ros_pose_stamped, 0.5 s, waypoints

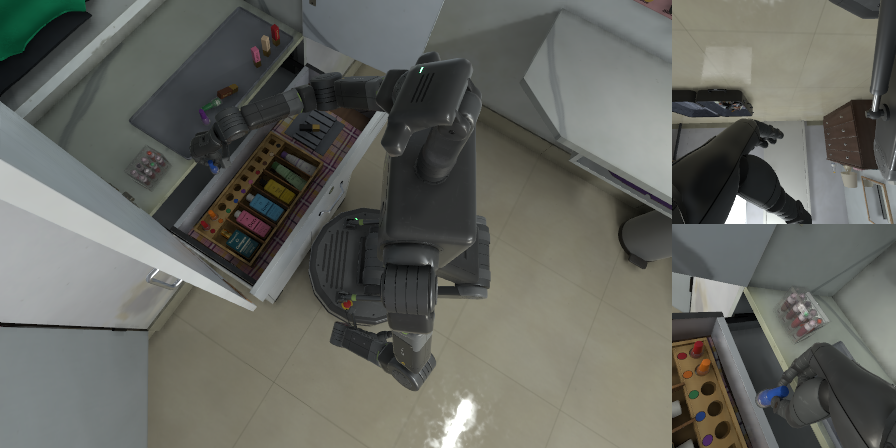R 595 -147 751, 0 0 -100, 99 16 0, 3, tips 15 33 124, 16 59 125, 7 44 65, -9 41 58, -21 41 53. L -105 310 556, -92 -21 34, 40 -45 80, 96, tips 15 12 123, 21 -106 124, 4 -106 125, -13 -107 122, -28 -104 102. Base. Camera 221 334 1815, -4 -30 -95, -99 -11 7
right_pose: {position: {x: 0.5954, y: -0.1468, z: 0.7507}, orientation: {x: -0.648, y: -0.762, z: 0.001, w: 0.000}}
right_gripper: {position: 0.0030}
right_thumb: {thumb_x: 0.0154, thumb_y: 0.0333, thumb_z: 0.1239}
right_index: {index_x: 0.0164, index_y: 0.0585, index_z: 0.1250}
right_middle: {middle_x: 0.0069, middle_y: 0.0441, middle_z: 0.0652}
right_ring: {ring_x: -0.0095, ring_y: 0.0408, ring_z: 0.0578}
right_little: {little_x: -0.0214, little_y: 0.0407, little_z: 0.0528}
left_pose: {position: {x: -0.1050, y: 0.3101, z: 0.5557}, orientation: {x: 0.533, y: -0.219, z: -0.666, w: 0.474}}
left_gripper: {position: 0.0960}
left_thumb: {thumb_x: 0.0151, thumb_y: 0.0120, thumb_z: 0.1231}
left_index: {index_x: 0.0211, index_y: -0.1057, index_z: 0.1242}
left_middle: {middle_x: 0.0040, middle_y: -0.1062, middle_z: 0.1253}
left_ring: {ring_x: -0.0125, ring_y: -0.1069, ring_z: 0.1216}
left_little: {little_x: -0.0281, little_y: -0.1044, little_z: 0.1022}
base: {forward: 0.0000, left: 0.0000, turn_left: 0.000}

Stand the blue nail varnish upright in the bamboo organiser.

right_pose: {position: {x: 0.5653, y: -0.1041, z: 0.6605}, orientation: {x: -0.647, y: -0.762, z: 0.001, w: 0.001}}
right_gripper: {position: 0.0000}
right_thumb: {thumb_x: 0.0171, thumb_y: 0.0492, thumb_z: 0.1185}
right_index: {index_x: 0.0188, index_y: 0.0429, index_z: 0.1188}
right_middle: {middle_x: 0.0069, middle_y: 0.0452, middle_z: 0.0631}
right_ring: {ring_x: -0.0104, ring_y: 0.0417, ring_z: 0.0560}
right_little: {little_x: -0.0213, little_y: 0.0413, little_z: 0.0514}
